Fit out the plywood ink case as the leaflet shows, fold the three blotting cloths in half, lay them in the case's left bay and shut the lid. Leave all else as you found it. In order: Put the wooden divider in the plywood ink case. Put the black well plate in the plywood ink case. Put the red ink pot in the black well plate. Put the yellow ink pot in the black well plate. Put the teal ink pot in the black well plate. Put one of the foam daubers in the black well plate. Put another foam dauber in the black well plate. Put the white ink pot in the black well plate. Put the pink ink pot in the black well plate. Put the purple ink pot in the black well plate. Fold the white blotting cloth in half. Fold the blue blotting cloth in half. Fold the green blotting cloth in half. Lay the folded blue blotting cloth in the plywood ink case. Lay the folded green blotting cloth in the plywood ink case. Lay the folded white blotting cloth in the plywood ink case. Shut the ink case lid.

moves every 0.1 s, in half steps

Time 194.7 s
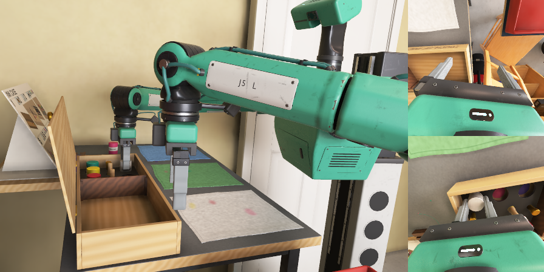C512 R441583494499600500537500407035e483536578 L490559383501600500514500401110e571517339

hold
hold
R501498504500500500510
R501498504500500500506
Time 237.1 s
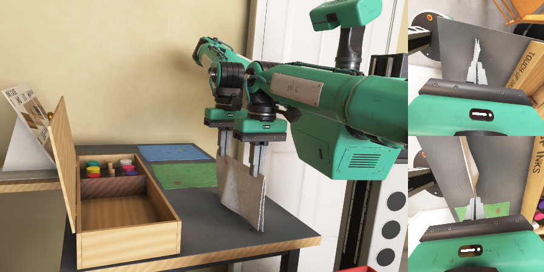C512 R516562464500600500407500464002e503488555 L531562425500600500406500465002e576517344

hold
hold
hold
hold
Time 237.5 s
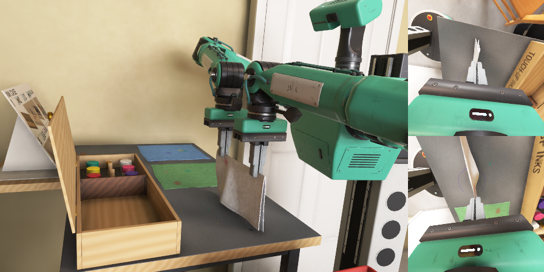C512 R516562464500600500407500464002e503488555 L531562425500600500406500465002e576517344

hold
hold
hold
hold
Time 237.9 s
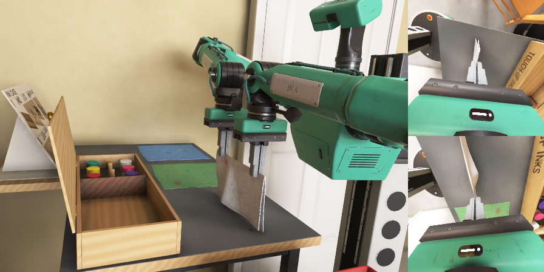C512 R516562464500600500407500464002e503488555 L531562425500600500406500465002e576517344

hold
hold
hold
hold
R508498504501500497500 L505498503499500498500
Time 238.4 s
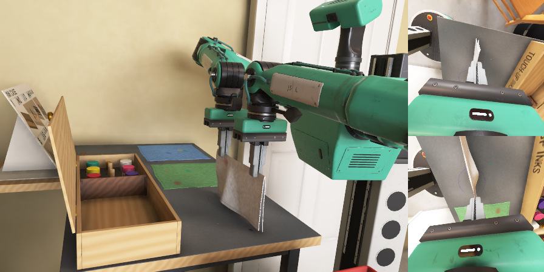C512 R516562464500600500407500464002e503488555 L531562425500600500406500465002e576517344

R513498506503500495500 L512498505501500496500
R518498509502500493500 L517500507502500493500
R520500510503500491500 L520500508503500491500
R515504508505500490500 L513504506505500488500
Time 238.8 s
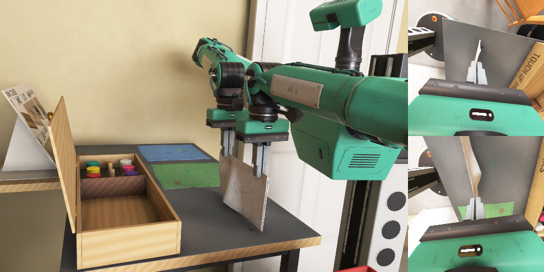C512 R519562465505600502407505464002e503489556 L534562426505600502407505465002e575517344

R506506504505500490500 L506506504503500491500
R496510499503500491500 L496510499503500491500
R487512498502500493500 L488512495502500493500
R482514495502500493500 L482514495502500493500
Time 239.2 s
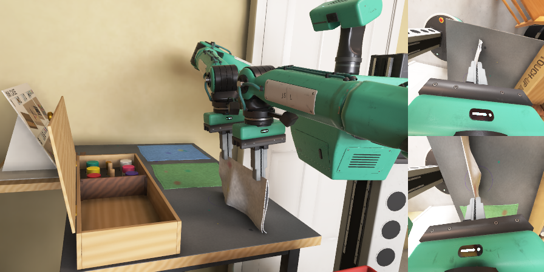C512 R518564465512599504407512465002e502492554 L533565425512599504407512465002e575518344

R481514494504500492500 L479514494503500491500
R482516495503500491500 L481514494503500491500
R481516494503500491500 L481514494504500492500
R482516495504500492500 L482514495502500493500
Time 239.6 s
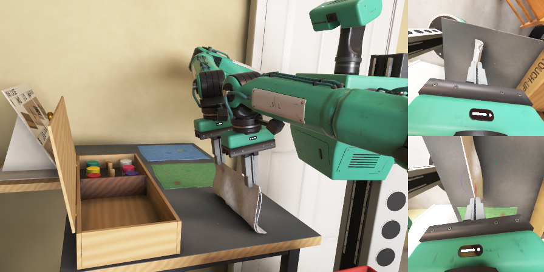C512 R514568463518598507408520465002e500497552 L529568424518598507408519465002e573520345

R482514495502500493500 L482514495501500491500
R482516495502500493500 L484516495501500491500
R482518497502500493500e497518484 L484516495502500493500
R484518497504500492500 L484516495502500493500
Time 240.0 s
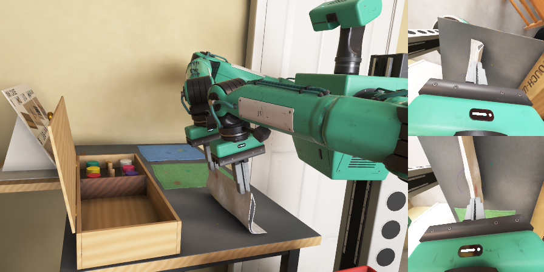C512 R510572462523597509410525465002e499501549 L525572422524597508410525466002e570522346

R484516497504500492500 L484516495504500492500
R484518497502500493500 L484518495504500492500
R484518495502500493500 L484518497503500495500
R484518497502500493500 L486518496501500496500
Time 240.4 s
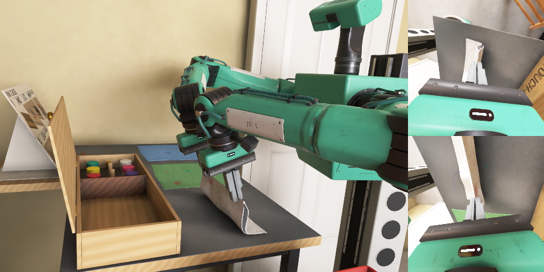C512 R506576461529595511411531466002e499506546 L521576421529595511411531466002e568524347

R484518497503500495500 L486518496500500494500
R486520496503500495500 L486520496502500493500e487506506
R486520496503500495500 L486520496503500495500e487504506
R486520496502500493500 L486520496503500495500
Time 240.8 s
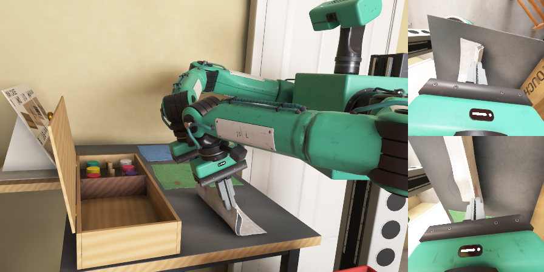C512 R502580459533594513413535467002e498510543 L518580419533594512412535467002e566526348

R487520498502500493500 L486520496502500493500
R487522498502500493500 L484520497502500493500
R484522497503500495500 L484520497502500493500
R486522496503500495500 L486522496
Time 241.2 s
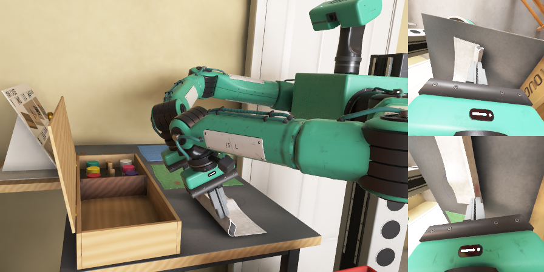C512 R499585458538592514414540467002e498515540 L514585418538592514414540468002e563528350

R489520497 L488520495501500496500
R491516499499500498500 L491516497
R492514501 L494512500
R494510500 L496510499
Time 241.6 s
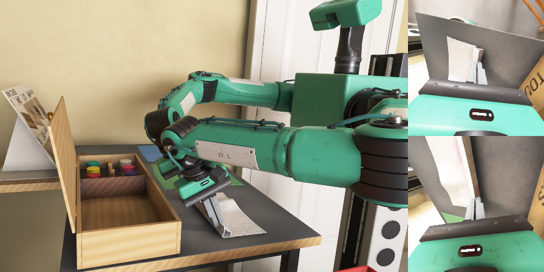C512 R497589457539591515415542468002e499519538 L512589417540591514415542468002e561530351

R496506501 L496506499
R501502502 L498502501
hold
hold
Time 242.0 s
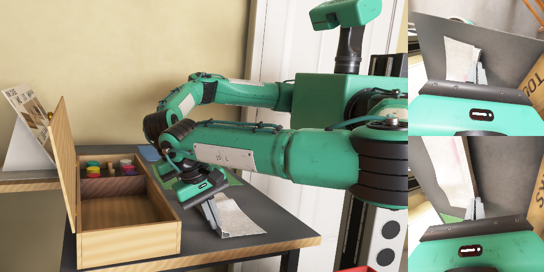C512 R496590457539591514415542468002e499520537 L511590417539591514415542468002e561530351

R500498500 L501498502
R498498501 L498498501
R496498499 L496496499
R494496500 L494496500
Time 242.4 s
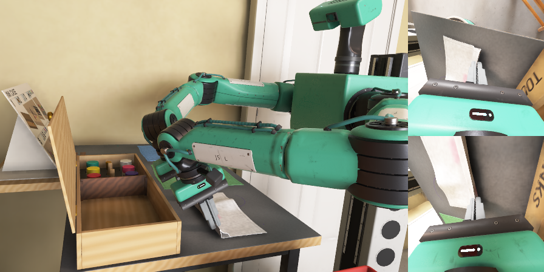C512 R495590456539591514415542468002e499520537 L510590417539591514415542468002e561530351

R491496499502500499500 L493496498
R491496499 L492496496500498500500
R493498498 L493496498
R494498500 L496496499
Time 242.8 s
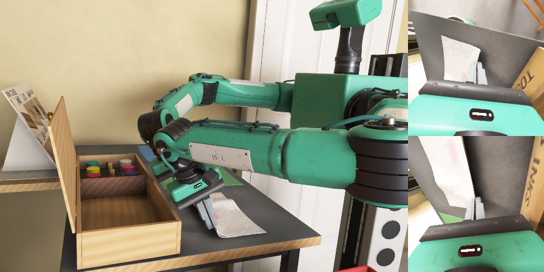C512 R493590456540591515415542468002e499520535 L508590416539591515415542467002e560530352

R496498501 L496496499
R498496501
hold
R501498502
hold
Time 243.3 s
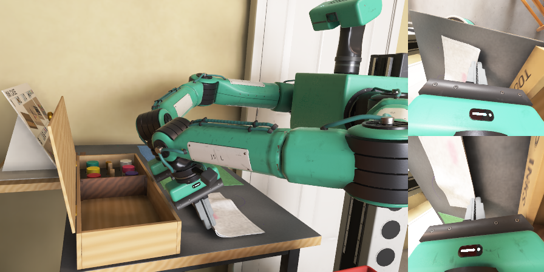C512 R492589455539591515415542468002e499520534 L507590416539591515415542467002e560530352

hold
R501498504500498500514 L501498502500500500514
hold
R503498501
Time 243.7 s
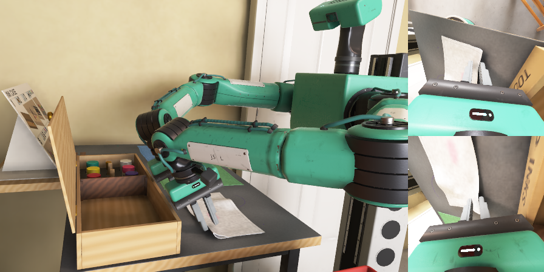C512 R492589455539591516416542467016e499521534 L507590415539591515415542467016e560530352

hold
hold
hold
R499490503 L500490500
R496482501 L496482499
